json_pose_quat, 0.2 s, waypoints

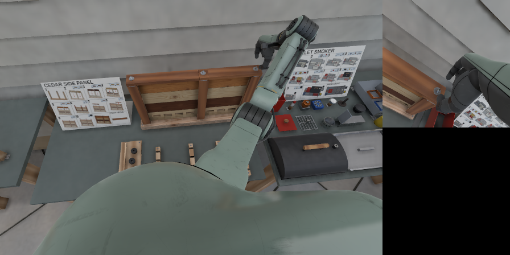R 588 -583 1113, 3 1 -100, 95 -30 3, 31, tips 23 23 141, 20 95 146, 8 52 89, -13 48 80. Base. Head -24 60. Camera 91 -27 1688, 46 -20 -87, -40 -92 0
{"arm": {"position": [0.588, -0.583, 1.113], "rotation": [0.007, 0.806, 0.591, 0.016], "gripper": 0.031, "thumb": [0.023, 0.023, 0.141], "index": [0.020, 0.095, 0.146], "middle": [0.008, 0.052, 0.089], "ring": [-0.013, 0.048, 0.080]}, "base": [0.000, 0.000, 0.000], "head": [-0.414, 1.045]}

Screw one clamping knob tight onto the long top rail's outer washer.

{"arm": {"position": [0.589, -0.583, 1.112], "rotation": [0.007, 0.807, 0.590, 0.016], "gripper": 0.075, "thumb": [0.023, -0.009, 0.149], "index": [0.020, 0.122, 0.149], "ring": [-0.013, 0.048, 0.079]}, "base": [0.000, 0.000, -0.001], "head": [-0.402, 1.044]}
